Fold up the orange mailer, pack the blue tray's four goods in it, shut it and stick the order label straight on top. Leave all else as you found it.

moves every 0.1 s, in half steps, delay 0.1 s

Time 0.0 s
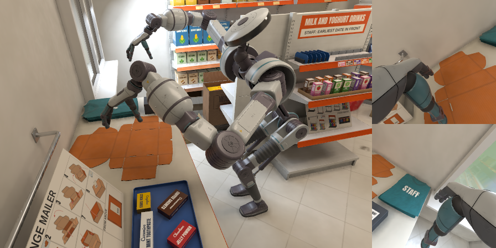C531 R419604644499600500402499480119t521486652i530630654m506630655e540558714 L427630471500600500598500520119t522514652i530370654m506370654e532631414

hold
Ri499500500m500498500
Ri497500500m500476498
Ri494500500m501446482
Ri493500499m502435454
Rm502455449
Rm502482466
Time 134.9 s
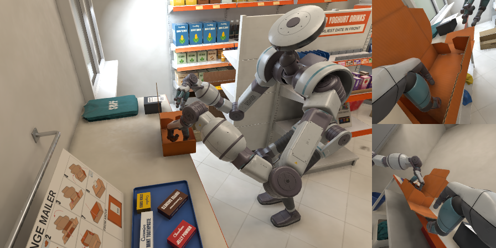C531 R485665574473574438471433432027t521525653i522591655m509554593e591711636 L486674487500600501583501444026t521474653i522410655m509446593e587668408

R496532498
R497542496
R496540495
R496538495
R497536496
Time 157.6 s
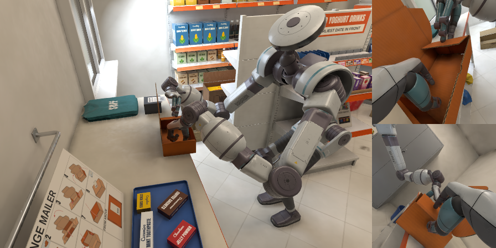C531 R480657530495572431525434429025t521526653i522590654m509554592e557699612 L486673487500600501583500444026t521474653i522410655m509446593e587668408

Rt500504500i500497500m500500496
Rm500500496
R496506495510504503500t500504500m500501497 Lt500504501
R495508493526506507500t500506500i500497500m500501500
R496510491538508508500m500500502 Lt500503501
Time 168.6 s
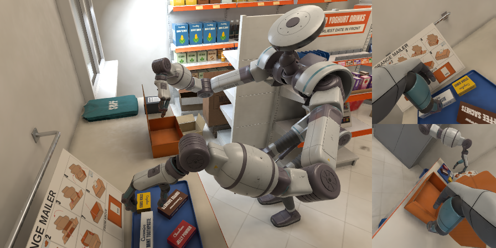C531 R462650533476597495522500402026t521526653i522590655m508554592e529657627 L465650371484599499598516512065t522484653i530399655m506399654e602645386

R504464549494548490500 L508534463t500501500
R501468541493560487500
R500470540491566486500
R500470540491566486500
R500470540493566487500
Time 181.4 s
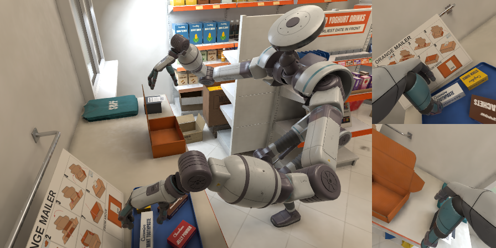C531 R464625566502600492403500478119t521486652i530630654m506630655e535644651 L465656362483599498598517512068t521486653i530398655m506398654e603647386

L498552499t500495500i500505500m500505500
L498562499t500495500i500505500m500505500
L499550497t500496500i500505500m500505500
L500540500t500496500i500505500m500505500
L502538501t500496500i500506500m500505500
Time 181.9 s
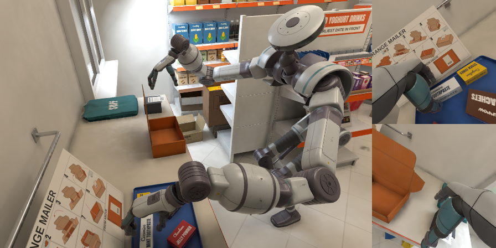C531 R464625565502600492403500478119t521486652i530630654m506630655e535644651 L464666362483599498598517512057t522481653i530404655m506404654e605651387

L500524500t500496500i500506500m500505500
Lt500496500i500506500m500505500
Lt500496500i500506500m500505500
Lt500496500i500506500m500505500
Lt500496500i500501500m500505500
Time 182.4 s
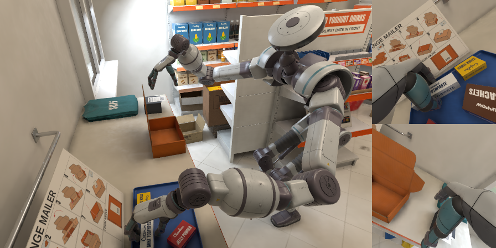C531 R464625566502600492403500478119t521486652i530630654m506630655e535644651 L464671362483598498598517512042t522475653i529413655m506412654e606653387

Lt499500500m500505500
Lt500499500i500503500m500500499
Lt500495499i500506499m500500499
Lt500491498i500507498m500501499
Lt500490498i500507498m500503499
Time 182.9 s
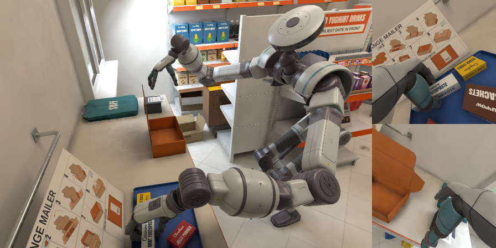C531 R464625566502600492403500478119t521486652i530630654m506630655e535644651 L464671362483599498598517512038t522474653i530416655m506415654e606653387

hold
Lt501491499
Lm500503500
hold
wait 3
Rt500507502i500499501m500499500 L500472500
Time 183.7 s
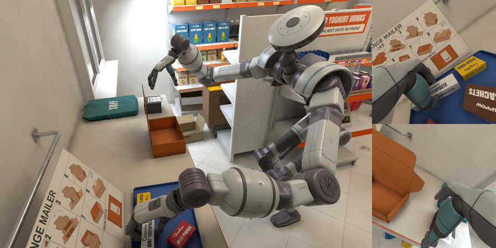C531 R464625566502600492403500478119t521486652i530630654m506630655e535644651 L464671362483599498598517512036t521473653i530417654m506415654e606653387

Rt500510502i500495501m500495500 L503446504
Rt500512501i500493501m500492500 L517432520e513476484
R501500503t500512500i500491501m500490500 L537442542
Rt500510500i500490500m500490500 L557452563
Rt500510500i500490500m500490500 L572462580500498500500
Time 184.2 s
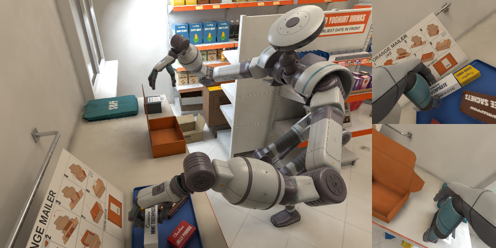C531 R464625566502600492403500478097t521502653i530619655m506620655e535644651 L469659368483598498598517512036t521473653i530417654m506416654e608649385

Rt500510500i500490500m500489500 L578468589
Rt500511500i500490500m500489500 L580468590501498498500
Rt500510500i500490500m500489500 L580466590501496498500
Rt500509500i500490500m500490500 L577468591
Rt500508500i500490500m500490500 L553474599503498499500e522492491
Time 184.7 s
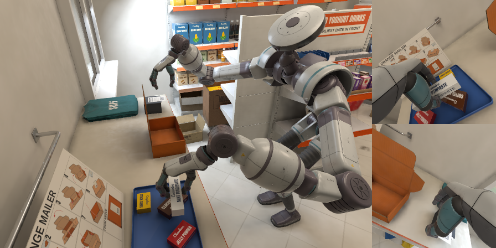C531 R464625566502600492403500478064t521518653i530602655m506603655e535644652 L489651390482598496597518515036t521473653i530417654m506416654e625650379

Rt500508500i500489500m500489500 L524484607
Rt500508500i500489500m500489500 L495494614502498496500
Rt500509500i500494500m500489500 L479500620501498498500
Rt500503500i500494500m500495500 L473500623501498498500
Rt500503500i500495500m500496500 L474498621501498498500
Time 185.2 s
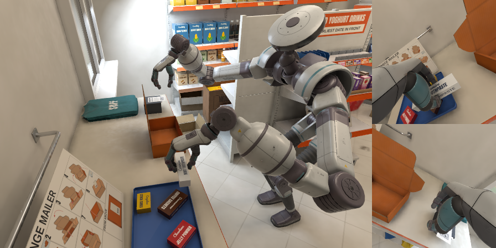C531 R464625566502600492403500478035t521530654i530588655m506585655e535644652 L491648418483598496597518517036t521473653i530417654m506416654e621652381

Rt501506499i500493499m500497499 L472498620
Rt500501500i500499500m500499500 L471500622500498500500
Rt499500500 L471500622500498500500e416514554
R500500500t500499500 L472500620500498500500e417510556
L473498619500498500500e419510562
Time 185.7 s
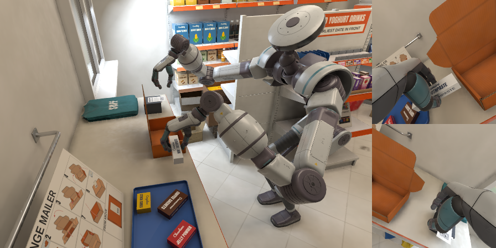C531 R464625566502600492403500478030t521533653i530583655m506583655e535644651 L484648449483599496597517519036t521473653i530417654m506416654e599658394

L474500621500498500500e418510568
L472500620500498500500e420506573
L471500618500498500500e423504575
L467504604e432502571
L460508587499498502500e442500565
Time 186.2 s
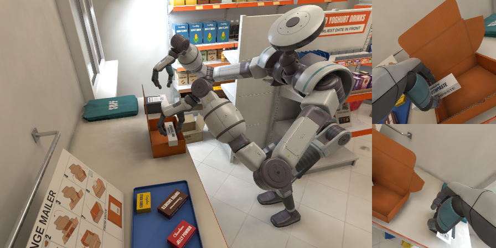C531 R464625566502600492403500478030t522533653i530583655m506583655e535644651 L477648479484599496596517521036t522473653i530417654m506416654e578660411

L453514570t502490498e452500559
L450514558e460498551
L467510535502500501500
hold
hold
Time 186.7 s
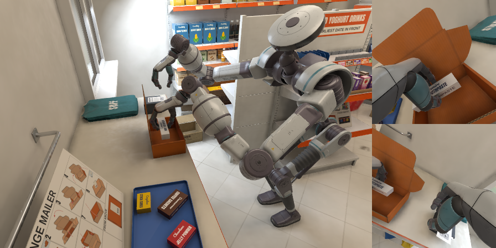C531 R464625566502600492403500478030t522533653i530583655m506583655e535644651 L467651494484599496596517522036t522473653i530417654m506416654e566659425

hold
hold
hold
L493520501
L487540500500498500500
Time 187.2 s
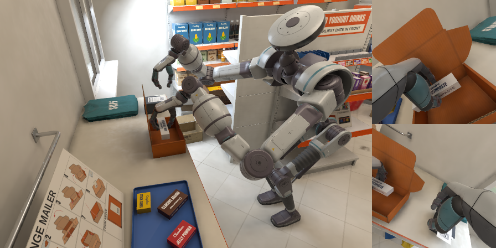C531 R464625566502600492403500478030t522533653i530583655m506583655e535644651 L467651494483598496596518522036t522473653i530417654m506416654e567660425

L488558501
L495558502
L500562500e522526493
L501558498
L501544498
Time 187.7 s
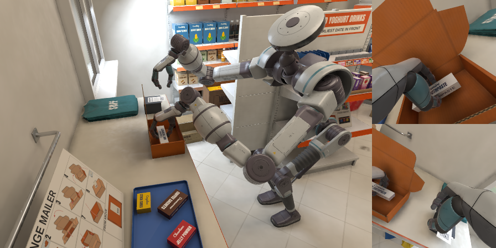C531 R464625566502600492403500478030t522533653i530583655m506583655e535644651 L465666494483598496596517523036t522473653i530417654m506416654e570666426

L500530500
hold
Lt500490498i500506499
hold
hold
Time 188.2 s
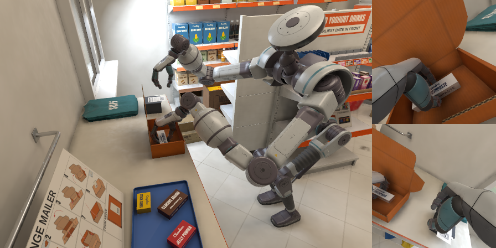C531 R464625566502600492403500478030t522533653i530583655m506583655e535644651 L465671493483598496596517523036t522472653i530416655m506416654e573669425

Lt500493499i500505499
Lt500498500i500502500m500501500
Lt500501500i500499500m500499500
hold
L502490501i500499500m500499500
L501476503t500501500i500499500m500499500
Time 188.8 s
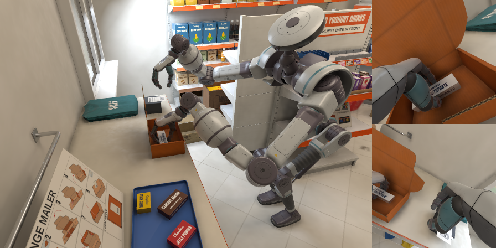C531 R464625566502600492403500478030t522533653i530583655m506583655e535644651 L465671493483598496596517523039t522474653i530415655m506415655e573669425

L501450503t500503500i500497500m500497500
L500430500t500506500i500492500m500493500
L500416500t500504500e470454501
L500420500t500501500m500494500
L500446500t500498500
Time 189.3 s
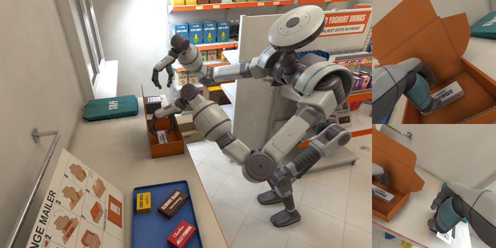C531 R464625566502600492403500478030t522533653i530583655m506583655e535644651 L465658494483598496596517523050t522479653i530408655m505409655e568663426

L500480500
hold
Lt499500500m500501500
hold
hold
L519496458501484498500t500503500i500497500m500497500
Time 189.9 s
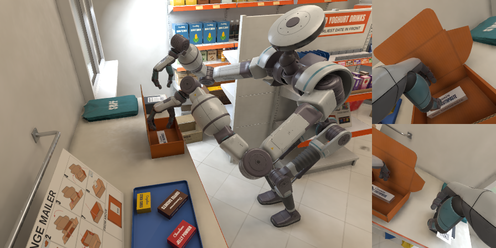C531 R464625566502600492403500478030t522533653i530583655m506583655e535644651 L465651494483598496596517523050t521477653i530407655m505406655e566659426

L536492417504468497500t500507500i500494500m500494500
L546488393506460496500t500510500i500491500m500491500e532500456
L548490394505458496500t500511500i500490500m500490500e532496456
L546488393503458495500t500511500i500489500m500489500e530494459
L545490395503458495500t500511500i500489500m500489500e531496462
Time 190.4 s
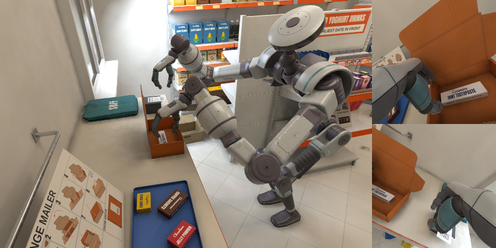C531 R464625565502600492403500478030t522533653i530583655m506583655e535644651 L474649475486599496588515546070t521487653i530397655m505397655e572660418

L547490396503458495500t500511500i500489500m500489500e536466440
L540490397502458496500t500510500i500491500m500491500e540414408
L505494395504454497500e528392415
L468502396505450496500e503400450
L443508401507450495500e485416481
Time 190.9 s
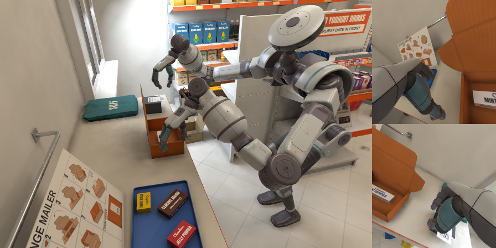C531 R464625566502600492403500478030t522533653i530583655m506583655e535644651 L482647448490599494565511576102t521504653i530381655m505381655e580647401

L436506402505450494500e475422496
L438506401505450496500e472432506
L440506402504450497500e468442515
L440506402505450498500e463450524
L440508402504450497500e454458537
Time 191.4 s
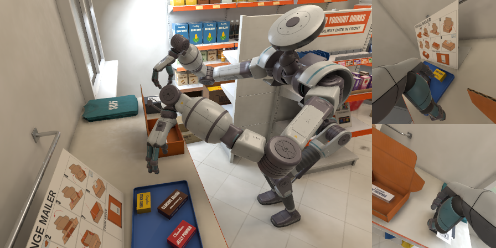C531 R464625566502600492403500478030t522533653i530583655m506583655e535644652 L468649423498600497525504597103t521504653i530380655m505381655e574628401

L441510405504452497500e448470550
L447514410503456499500e448478554
L472530423500472500500e475494527
L496544442
L507536465
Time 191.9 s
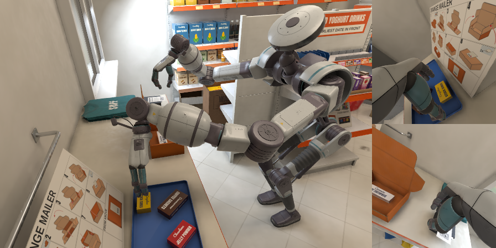C531 R464625566502600492403500478030t522533653i530583655m506583655e535644651 L455652400501600501487499599103t521504653i530380655m505381655e563620411

hold
L499500502
hold
hold
hold
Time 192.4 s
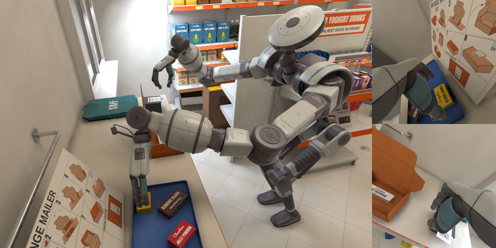C531 R464625566502600492403500478030t522533653i530583655m506583655e535644651 L456657395500600500487500599103t521504653i530380655m505381655e565622409

hold
hold
L498528499t500497500i500501500m500503500
L496554498500498500500t500496500i500503500m500504500
L496566498t500496500m500505500
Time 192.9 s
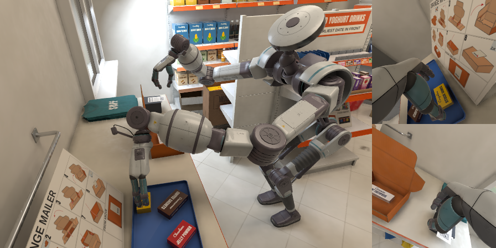C531 R464625566502600492403500478030t522533653i530583655m506583655e535644651 L456658395500600500487500599102t521503653i530381655m505381655e565623409

L497552501t500496500i500503500m500505500
L500542500t500496500m500505500
L500538500501500503500t500496500i500502500m500505500e505514498
L500524500t500497500i500503500m500505500
L500510500t500497500m500505500
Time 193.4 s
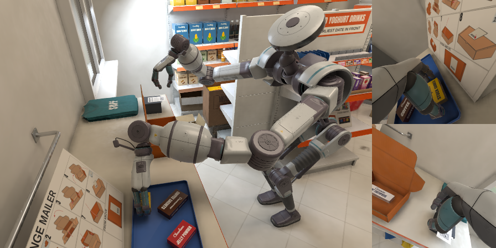C531 R464625566502600492403500478030t522533653i530583655m506583655e535644651 L456672395500600500486500599089t521496654i530385655m505389655e566629410

Lt500497500i500502500m500505500
L500500500t500497500i500503500m500505500
Lt500497500m500505500
Lt500497500i500503500m500505500
Lt500496500m500505500
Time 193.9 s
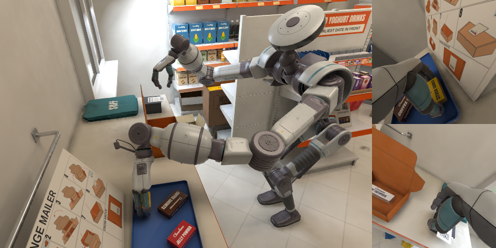C531 R464625566502600492403500478030t522533653i530583655m506583655e535644652 L456673395499600500486500599078t521492653i530390655m505397655e566630410

Lt500501500i500502500m500500499
Li500503500
hold
Li500503499
Li500503500
Li500504500
Li500505500
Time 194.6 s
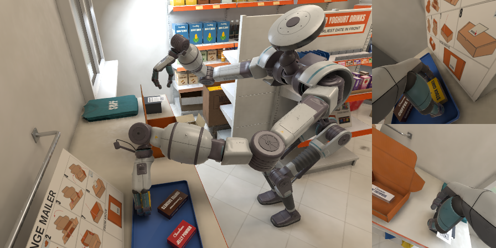C531 R464625566502600492403500478030t522533653i530583655m506583655e535644652 L456673395499600500486500599075t522493653i530396655m505398654e566630410

hold
Li500499500
Lt500496500i500501500m500501500
Lt500492500i500504500m500502500
Lt500490500i500506500m500503500
hold
Lt501491500i500507500m500504500
Lt501491500
Li500507499
L500496500t500490500
L500472500
